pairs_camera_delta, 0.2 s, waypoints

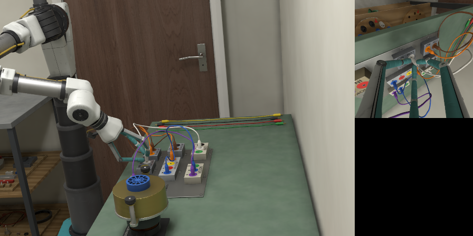R -111 124 1610, 61 54 58, 50 -83 25, 12, tips 0 -15 199, 10 9 199, -8 6 198. Base. Camera 664, -11 -94 -31

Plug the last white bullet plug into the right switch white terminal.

position x=-1 y=-1 z=+2 rotation rx=+0.2 ry=+1.4 rz=+0.4 grip=-12 index index_x=-8 index_y=-4 index_z=-3 middle middle_x=+8 middle_y=-3 middle_z=-3 | base forward=+0 left=+0 turn_left=+0.0
